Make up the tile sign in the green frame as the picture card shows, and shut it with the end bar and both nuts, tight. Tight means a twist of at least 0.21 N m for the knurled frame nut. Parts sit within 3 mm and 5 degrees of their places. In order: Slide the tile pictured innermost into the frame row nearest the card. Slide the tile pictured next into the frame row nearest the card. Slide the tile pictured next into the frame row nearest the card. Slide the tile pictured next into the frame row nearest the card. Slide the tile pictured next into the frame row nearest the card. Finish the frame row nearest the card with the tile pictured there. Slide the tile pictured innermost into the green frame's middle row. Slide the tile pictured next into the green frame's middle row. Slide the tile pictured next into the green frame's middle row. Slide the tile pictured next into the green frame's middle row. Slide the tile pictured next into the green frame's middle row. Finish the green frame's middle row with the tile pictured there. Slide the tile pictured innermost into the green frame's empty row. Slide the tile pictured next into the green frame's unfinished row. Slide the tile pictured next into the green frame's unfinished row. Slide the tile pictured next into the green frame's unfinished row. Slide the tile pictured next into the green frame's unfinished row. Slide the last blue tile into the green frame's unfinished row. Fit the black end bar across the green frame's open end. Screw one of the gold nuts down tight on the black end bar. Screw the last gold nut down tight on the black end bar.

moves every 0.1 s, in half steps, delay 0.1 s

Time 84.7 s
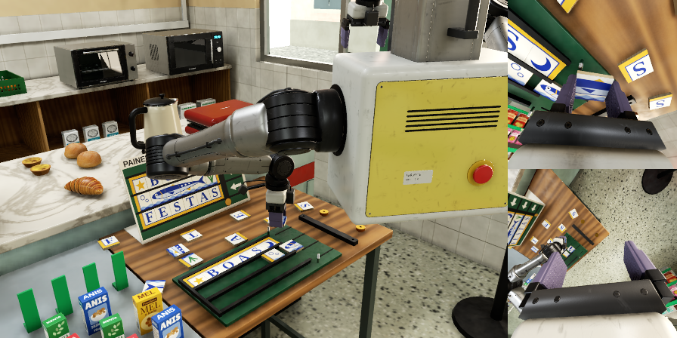C523 R573540571498598520599500511094e650521544 L521661532500600500547500588048e448595501

L574526455500566500500e547524535
L547526469499542498500e534516525
L526518484499522498500
L508510494500508500500
L502506499
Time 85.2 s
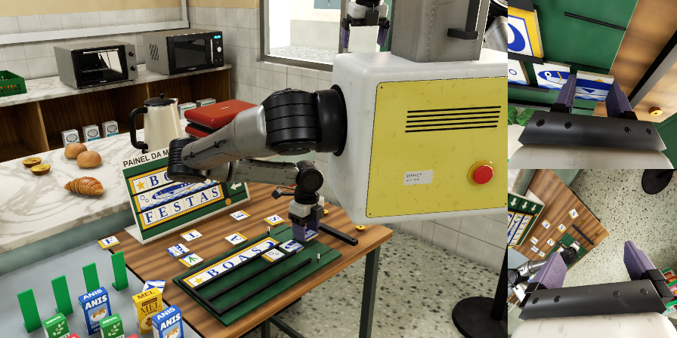C523 R573539571498598520599500511094e650521544 L533666525501600500575500566048e455599506

L500504500500500500500
hold
hold
hold
L500506500
L502514499
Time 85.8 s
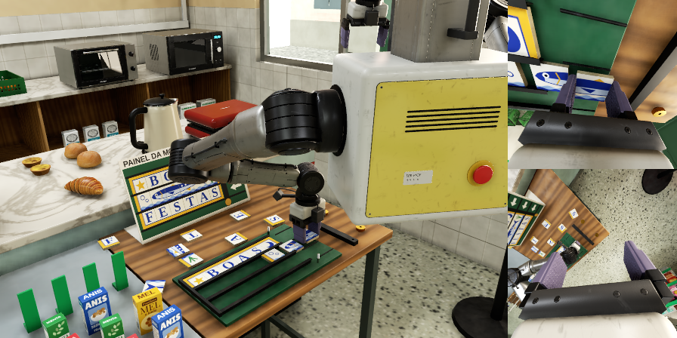C523 R573539571498598520599500511094e650521544 L533667524500600500575500566048e456600506

L502514499
L499510498500500500515
L489506491500500500508
L480502482
L469500473
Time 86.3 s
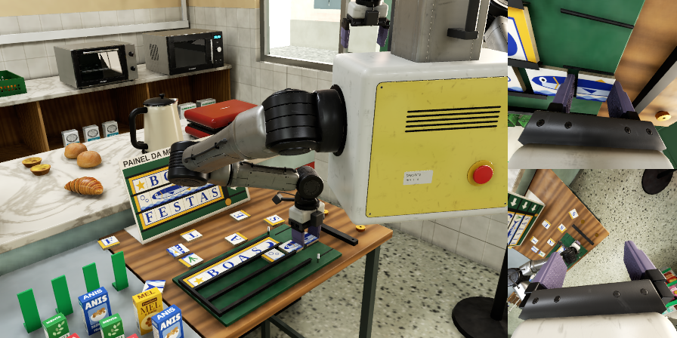C523 R574539571498598520599500511094e650521544 L531669523500600500575500566063e454601504

L463500468
L461500466
L463500468
L470500475
L480500482
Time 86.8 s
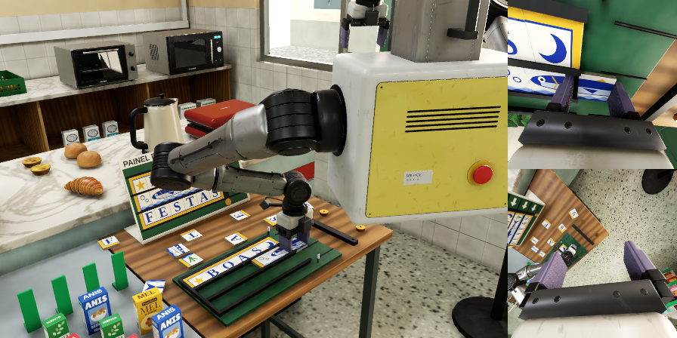C523 R573540571498598520599500511094e650521544 L521669514500600500575500566056e446599495

L491500491
hold
hold
L498476501e496482508
L491454501500506500503
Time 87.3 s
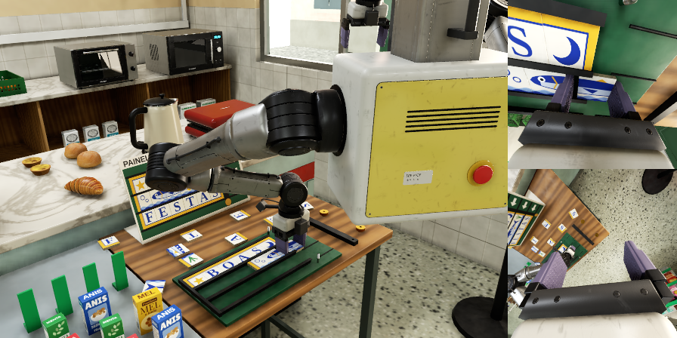C523 R574540571498598520599500511094e650521544 L520668513500600500575500566056e444597495

L459456504500524500500
L425476504498542501500
L392490503498560501496
L371496505500574500500
L363500506500580500500e440428415
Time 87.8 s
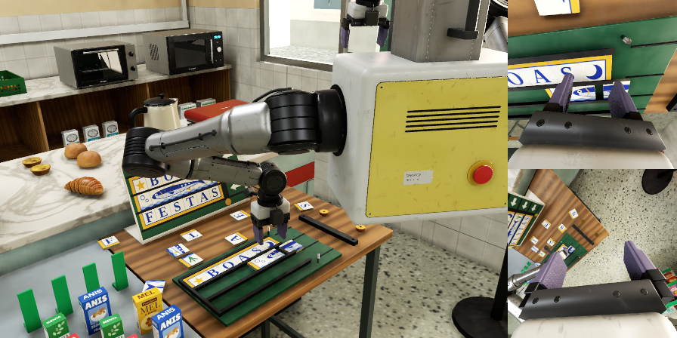C523 R573540571498598520599500511094e650521544 L499661514500600500596500529059e431582482

L363500506500580500506e454438417
L365500507500578500500e464446420
L369500504500578500500
L370500506500578500500
L373502507500576500500
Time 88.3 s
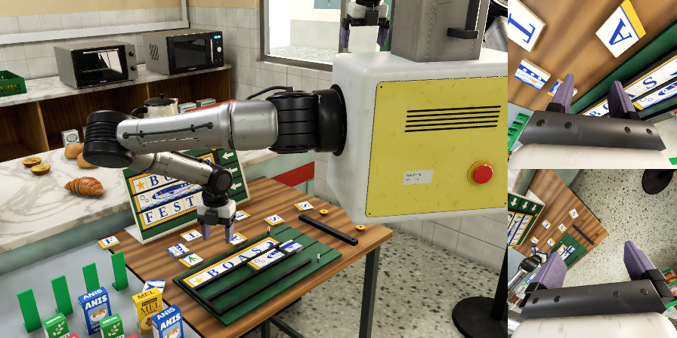C523 R573540571498598520599500511094e650521544 L463661516500600500591500458055e422569462

L387510506500568500500
L405520503501558502500
L436524503501540502500
L464518501500522500500
L484512502500510500500
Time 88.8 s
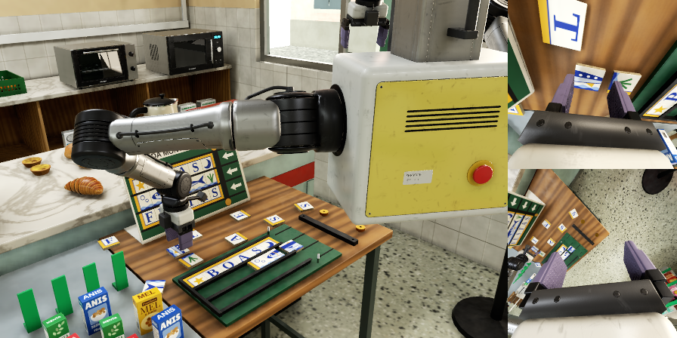C523 R573540571498598520599500511094e650521544 L440666516501600500563500423055e421567456

hold
L501504502
hold
hold
hold
hold
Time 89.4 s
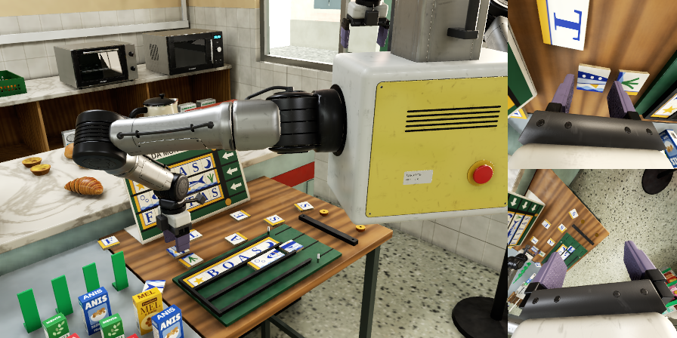C523 R573540571498598520599500511094e650521544 L440667517500600500563500422055e421568457

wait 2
L500512500
L500526500
L500528500
L500518500500502500484
L497510500
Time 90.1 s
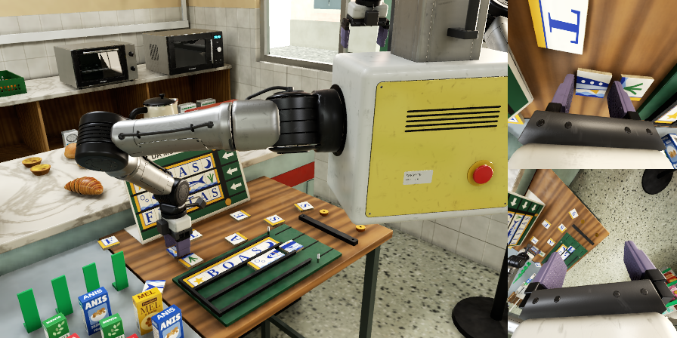C523 R574539571498598520599500511094e650521544 L440671517500600500563500422055e422570459

L500506500
hold
hold
hold
hold
L503474500500498500500
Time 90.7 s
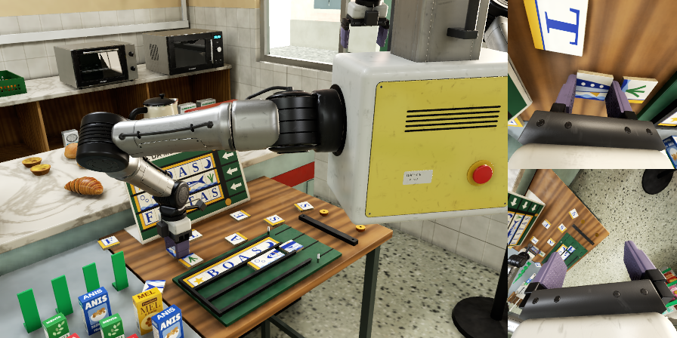C523 R573540571498598520599500511094e650521544 L440671517500600500562500422048e422570460

L510448500500494500500
L538444502500480500500
L572456505500464500500e501490512
L606476508500448500500
L626490512500438500500
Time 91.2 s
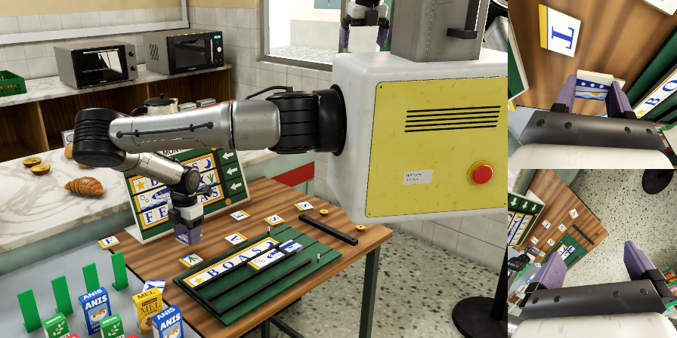C523 R573540571498598520599500511094e650521544 L458660518500600500583500445048e421567460

L635500511500434500500
L635500511500432500500
L635500511500432500500
L635500511500430500500e543544592
L635500511500430500500e551546594
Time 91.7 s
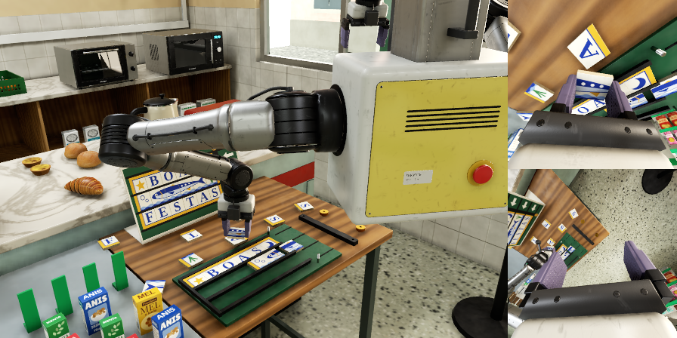C523 R573540571498598520599500511094e650521544 L490660521499600500600501497048e429577481

L635500511499432498500e564554592
L635502511502432499500e573560586
L631504508502434499500e581560580
L612514507500444500500
L589524508500454500500
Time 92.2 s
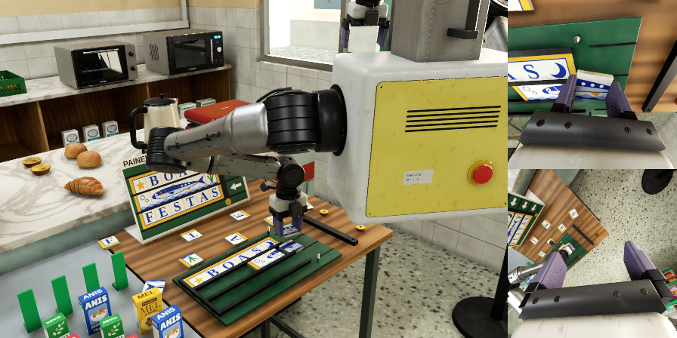C523 R574539571498598520599500511094e650521544 L524662524500600500584500554048e449593503

L557524504500470500500
L528518502502484499500
L508510501
L503506500500498500500
hold
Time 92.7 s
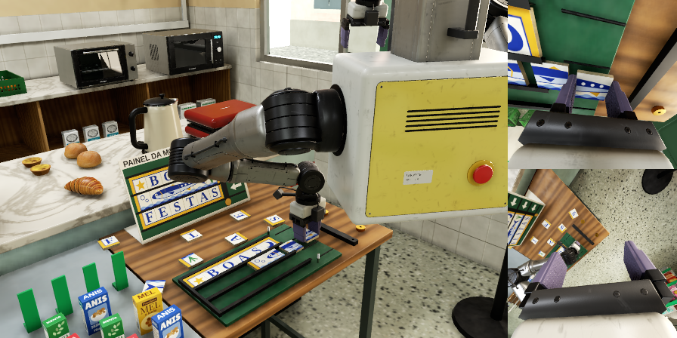C523 R573540571498598520599500511094e650521544 L533666524500600500575500566048e456599506

hold
hold
L500508500
L503514500
L502514499
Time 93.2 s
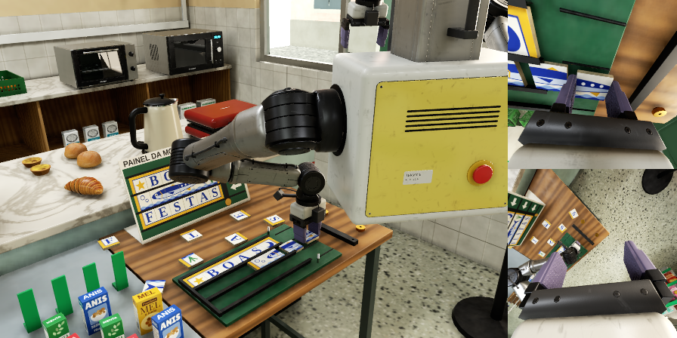C523 R573540571498598520599500511094e650521544 L533668524500600500575500566048e456600506

L499510498500500500514
L487508492500498500508
L477508482
L465506471
L463500468
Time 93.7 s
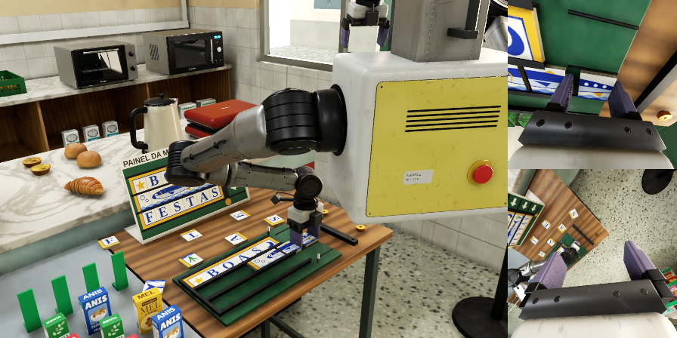C523 R573540571498598520599500511094e650521544 L529669521500600500575500566056e453600503

L460500467e465484471
L463500468
L470500475
L480500482
L491500491
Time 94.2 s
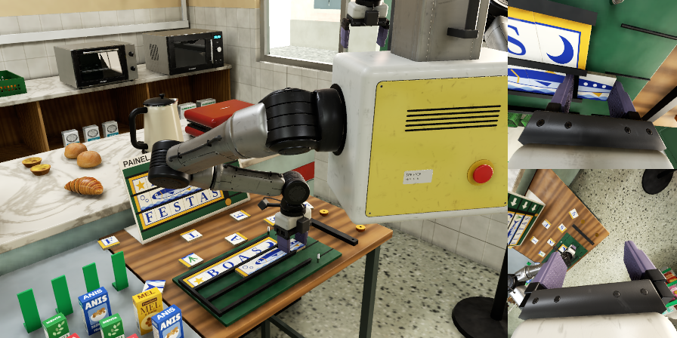C523 R573540571498598520599500511094e650521544 L521669514500600500575500566056e445597496

L498500497
hold
hold
L497476500
L490454497500498500504
L464456486501490502500
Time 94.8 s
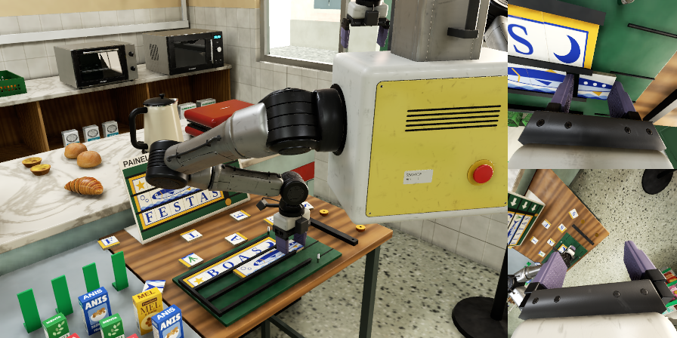C523 R574539571498598520599500511094e650521544 L520664513500600500574500567056e443595495

L430474473502482503500
L398490456502472503500e430454410
L378496449502466503500e425442386
L370498447503464505500e433436373
L370500444503466505500e446430372
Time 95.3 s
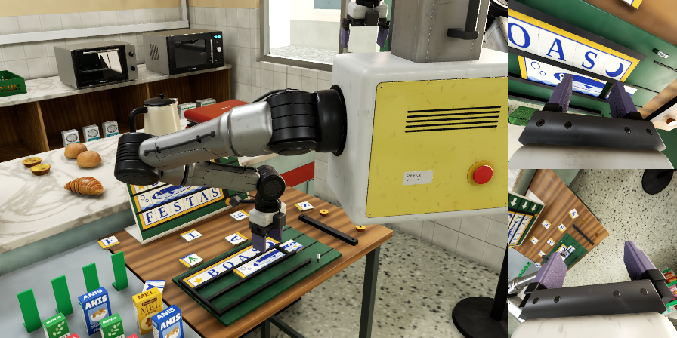C523 R573539571497598520599500511094e650521544 L493660502496600502555500583060e426582470

L372502443503466505500
L372500446502464506500
L370500447502464506500
L370500447502464506500
L372500446502466506500
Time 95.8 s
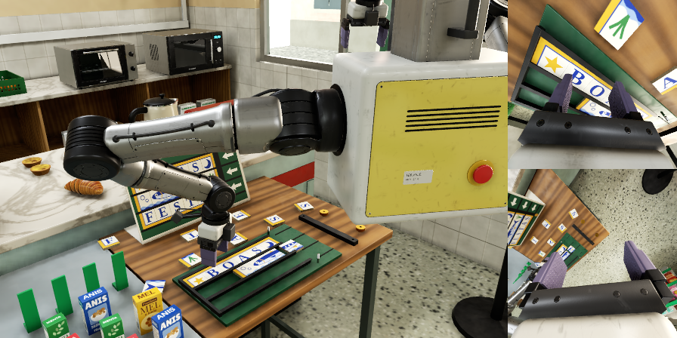C523 R573540571498598520599500511094e650521544 L462661489491600503529500596060e420563439

L376502448502466506500
L392512454499470506500
L415522462499476506500
L447522476500486503500
L472516488501492502500
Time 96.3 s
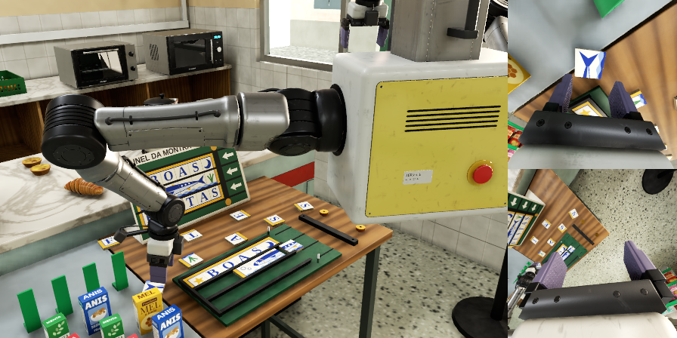C523 R573540571498598520599500511094e650521544 L433664476486599500502500600060e421554429

L488510496
L497506500
hold
hold
L500502500
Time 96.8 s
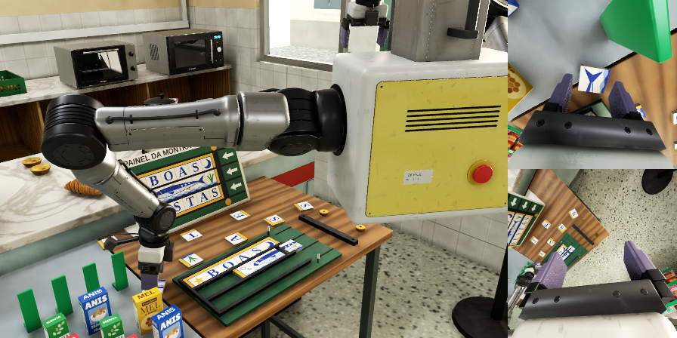C523 R573540571498598520599500511094e650521544 L432666476486599500500500600060e421555429

hold
L500500500
hold
L500502500
L500514503
L501528504
L502528503
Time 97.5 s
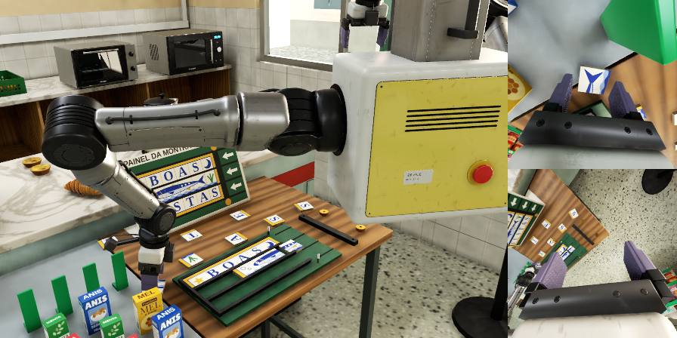C523 R573540571498598520599500511094e650521544 L432668476486599500500500600060e421557431

L501520502500500500479
L499510498
L499506498
L500502500
hold
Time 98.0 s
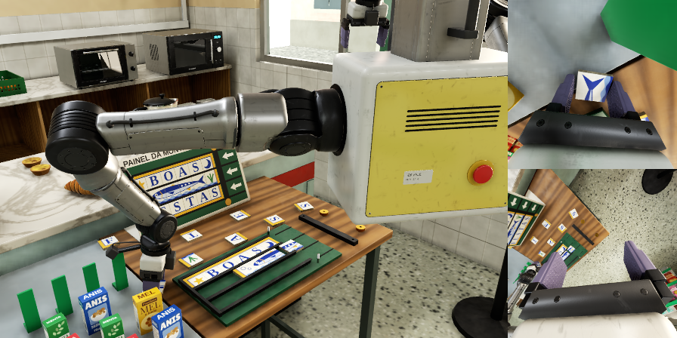C523 R573539571498598520599500511094e650521544 L432672476486599500500500600049e421559433

hold
hold
hold
L501472502500502500500
L509446506500508500500e504474463
L533442516500526500500
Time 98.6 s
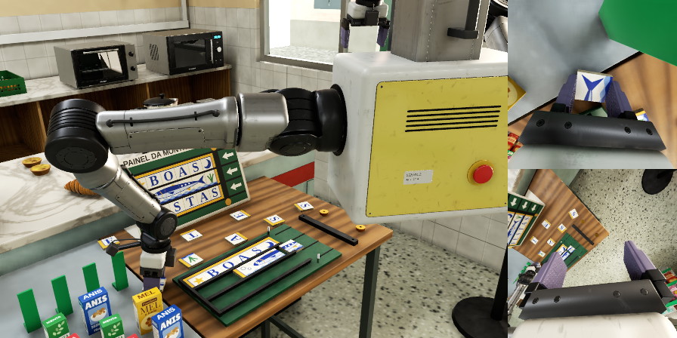C523 R573540571498598520599500511094e650521544 L432666477486599501503500600048e421556430

L566454532499546498500
L598474546500566500500
L616492558500580500500
L625500559500586500500
L625500559500588500500
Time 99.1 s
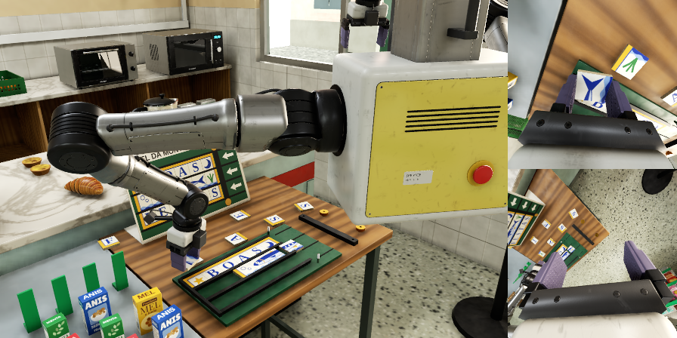C523 R573539571498598520599500511094e650521544 L458660489488599508560500580048e420562438

L624500562500588500500
L623500563499588498500e515566605
L624500562499586498500
L625500559502586499500
L628500554502588499500
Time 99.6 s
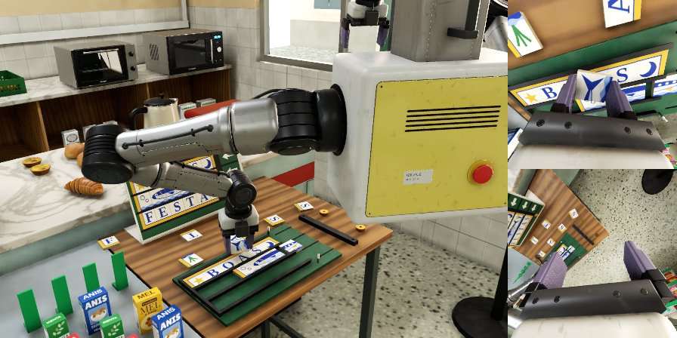C523 R573539571498598520599500511094e650521544 L491660505498599514599500511048e425580466

L628500554500588500500e556546629
L626502553499586498500e569532633
L620504555500584500500
L604514547500574500500
L584526536500558500500
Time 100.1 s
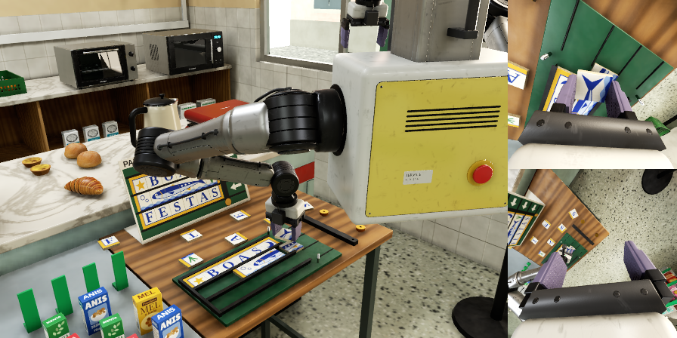C523 R573539571498598520599500511094e650521544 L523661520508599511579500439048e443589499

L552526522499536498500
L527518510500520497500
L508510504502508499500
L501506502
hold
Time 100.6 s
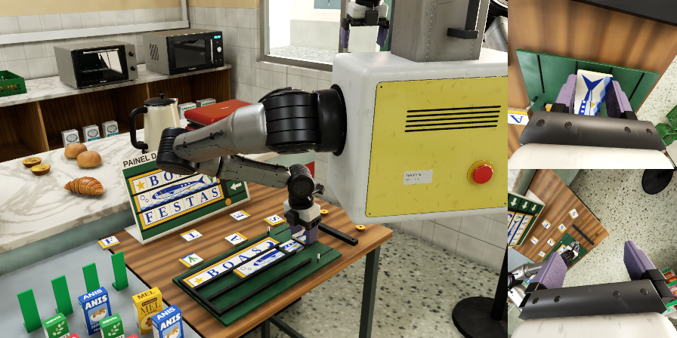C523 R573540571498598520599500511094e650521544 L531666523511599510566500425048e450592505

hold
hold
L497506500498500501500
L498512501497500502500
L500512500
L498508497
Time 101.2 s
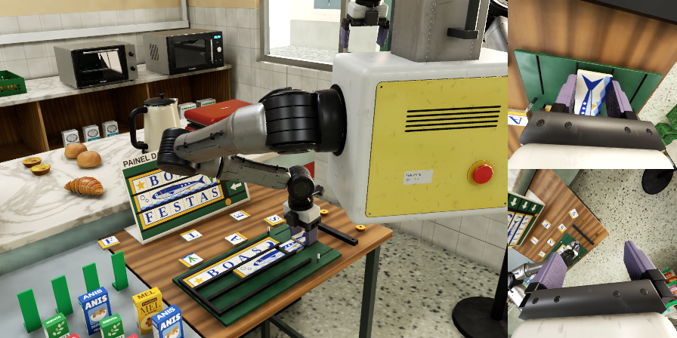C523 R573540571498598520599500511094e650521544 L530667523510599508566500425048e451593505

L476504480
L460500467500500500515
L465500471500500500508
L485500486
L498500497
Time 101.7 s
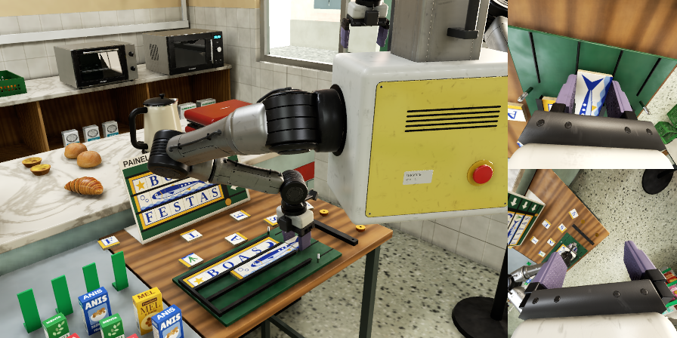C523 R573540570497598520599500511094e650521544 L524668518510599508566500425053e445592499

hold
hold
hold
hold
hold
L497476500500502500500e497482507
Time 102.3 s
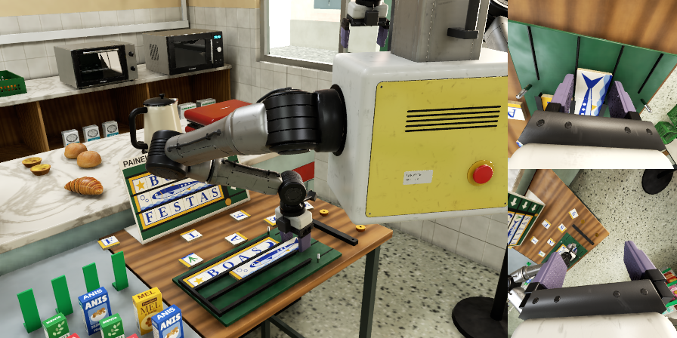C523 R573540571498598520599500511094e650521544 L524668518510599508566500425056e445592499

L492456499498506501504
L464460494498522501500
L433478488500540503500
L401492481498558504500
L383498477496570505500
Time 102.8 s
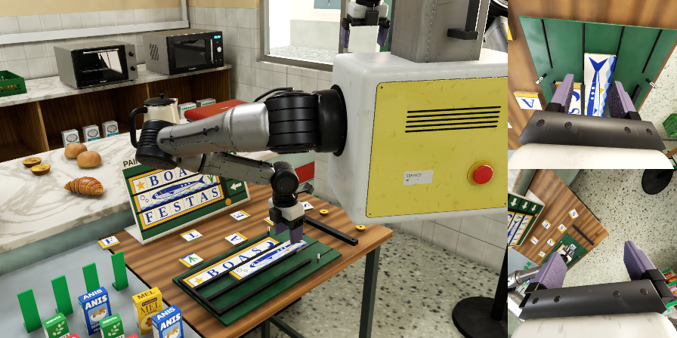C523 R573540571498598520599500511094e650521544 L511661515509599505543500410060e435580492

L375500475497574507500e444436420
L373500477499576506500
L375500478499576506500
L375500478500578507500
L377502479502578506500e474480401
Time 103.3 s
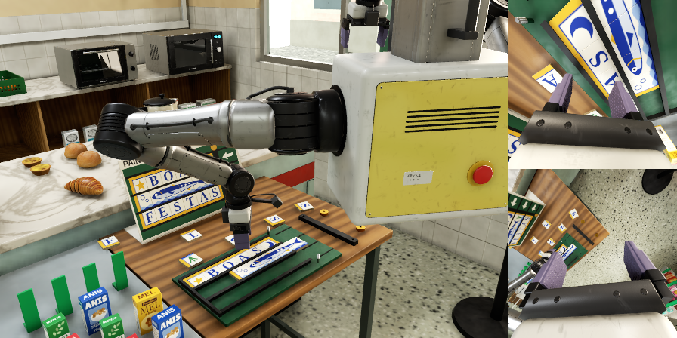C523 R573540571497598520599500511094e650521544 L477661509505600499475500403060e423567468

L380504479502574506500e480490399
L393514480502564506500
L414524485503552505500
L445524492502534503500
L472518495501518502500
